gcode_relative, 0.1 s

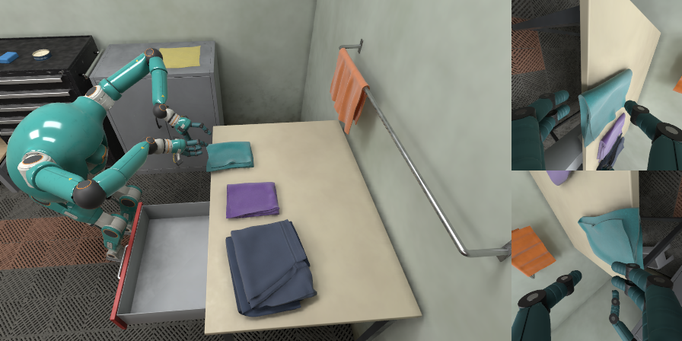R 635 59 920, 72 53 -45, -60 15 -78, 42, tips 0 -30 145, 12 29 146, -12 29 146. L 599 188 857, 78 -2 -63, 62 14 77, 79, tips 0 49 146, 12 -48 146, -12 -47 147. Base. Camera 1002 -843 1802, -9 67 -74, 99 13 0

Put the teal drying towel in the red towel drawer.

T1 G91 G1 X-5.4 Y1.5 Z-7.6 A-4.0 B0.4 C-0.1 S42.2
T2 G91 G1 X0.0 Y0.0 Z0.0 A0.0 B0.0 C0.0 S79.9
